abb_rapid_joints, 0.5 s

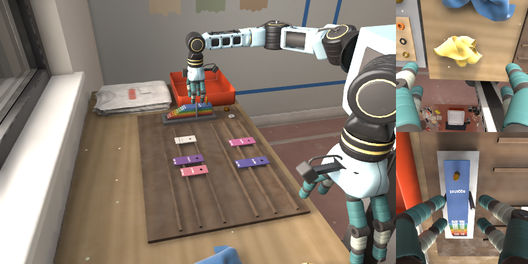R joints 57 78 -58 76 84 -88 -92, 451 -548 913, 0 0 -100, 2 100 0, 44, tips 19 -30 130, 19 30 131, -19 30 131, -19 -30 131. L joints 98 64 -78 114 -79 106 -38, 418 258 1072, 0 0 -100, 0 -100 0, 112, tips 19 66 131, 19 -66 131, -19 -66 131, -19 66 131. Torso joints 690. Base. Camera 704 509 1434, -20 -82 -54, -97 25 -1
T_ROB_R: MoveAbsJ [57.1,78.0,-57.8,76.2,83.5,-88.0,-92.4], vmax, fine, tool0;
T_ROB_R: g_MoveTo 43.5;
T_ROB_R: Set_thumb [18.5,-29.9,130.5];
T_ROB_R: Set_index [18.6,29.9,130.6];
T_ROB_R: Set_middle [-18.6,29.7,130.7];
T_ROB_R: Set_ring [-18.6,-29.7,130.7];
T_ROB_L: MoveAbsJ [98.3,63.9,-78.5,113.5,-78.7,105.8,-38.4], vmax, fine, tool0;
T_ROB_L: g_MoveTo 111.7;
T_ROB_L: Set_thumb [18.6,66.1,131.0];
T_ROB_L: Set_index [18.6,-66.1,131.0];
T_ROB_L: Set_middle [-18.6,-66.1,131.0];
T_ROB_L: Set_ring [-18.6,66.1,131.0];
Set_torso [689.8];
Set_base [0.0,0.0,0.0];

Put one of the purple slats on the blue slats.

T_ROB_R: MoveAbsJ [54.6,83.8,-56.7,104.7,86.0,-88.8,-68.6], vmax, fine, tool0;
T_ROB_R: g_MoveTo 44.2;
T_ROB_R: Set_thumb [18.5,-29.5,130.4];
T_ROB_R: Set_index [18.6,29.7,130.6];
T_ROB_R: Set_middle [-18.6,30.2,130.7];
T_ROB_R: Set_ring [-18.6,-30.1,130.7];
T_ROB_L: MoveAbsJ [98.3,63.9,-78.5,113.5,-78.8,105.8,-38.4], vmax, fine, tool0;
Set_base [0.1,0.1,0.0];
